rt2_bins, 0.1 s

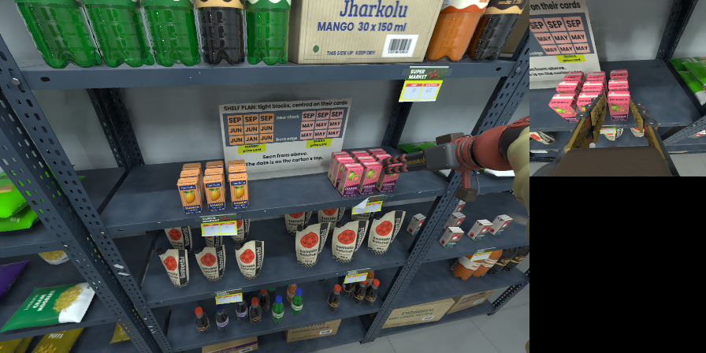R 511 -288 107, 81 -1 -58, -1 -100 1, 50. Base. Head -10 32. Camera 61 174 397, 83 -15 -53, -17 -98 0

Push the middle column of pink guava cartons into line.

0 127 129 131 136 128 125 158 128 128 128 128 128
